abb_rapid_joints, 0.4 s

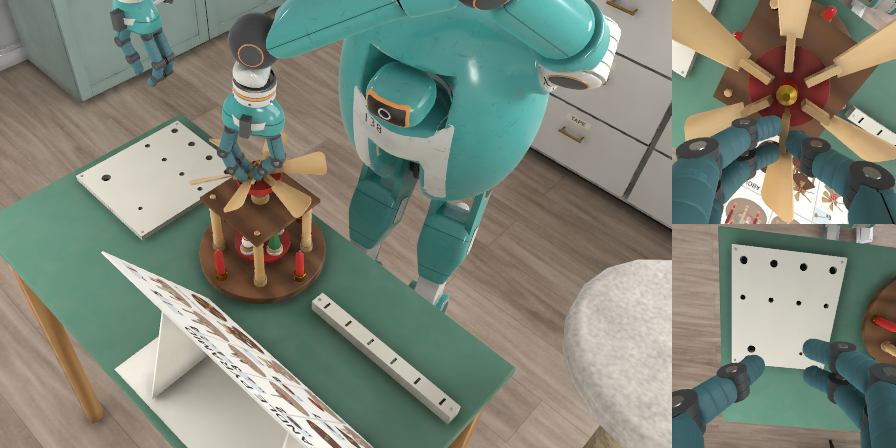R joints 66 116 -46 122 113 -86 -58, 321 -414 243, 0 0 -100, 4 100 0, 28, tips 0 -23 145, 12 22 146, -12 22 146. L joints 147 18 -118 84 -33 57 173, 409 -118 233, 4 -6 -100, -31 95 -7, 2, tips 0 9 145, 12 -9 146, -12 -10 146. Torso joints 470. Base. Camera 1000 376 976, -58 -33 -75, -54 84 4
T_ROB_R: MoveAbsJ [65.7,115.5,-46.4,122.2,113.4,-86.0,-58.0], vmax, fine, tool0;
T_ROB_R: g_MoveTo 28.2;
T_ROB_R: Set_thumb [0.0,-23.3,145.3];
T_ROB_R: Set_index [11.5,22.1,146.5];
T_ROB_R: Set_middle [-11.5,22.0,146.5];
T_ROB_L: MoveAbsJ [147.0,18.2,-118.5,83.6,-32.8,56.6,172.9], vmax, fine, tool0;
T_ROB_L: g_MoveTo 1.5;
T_ROB_L: Set_thumb [0.0,9.0,144.9];
T_ROB_L: Set_index [11.5,-9.2,146.5];
T_ROB_L: Set_middle [-11.5,-9.9,146.3];
Set_torso [469.9];
Set_base [0.0,0.0,0.0];

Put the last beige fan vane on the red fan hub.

T_ROB_R: MoveAbsJ [65.6,115.2,-46.5,122.1,113.2,-86.0,-57.9], vmax, fine, tool0;
T_ROB_R: g_MoveTo 28.4;
T_ROB_R: Set_thumb [0.0,-23.4,145.3];
T_ROB_R: Set_index [11.5,22.4,146.4];
T_ROB_R: Set_middle [-11.5,22.4,146.4];
T_ROB_L: MoveAbsJ [147.6,17.3,-120.9,84.9,-30.6,53.0,172.5], vmax, fine, tool0;
T_ROB_L: g_MoveTo 0.0;
T_ROB_L: Set_thumb [0.0,1.0,141.1];
T_ROB_L: Set_index [11.5,-3.3,144.4];
T_ROB_L: Set_middle [-11.5,-4.7,144.1];
Set_torso [470.8];
Set_base [-0.1,0.0,0.0];
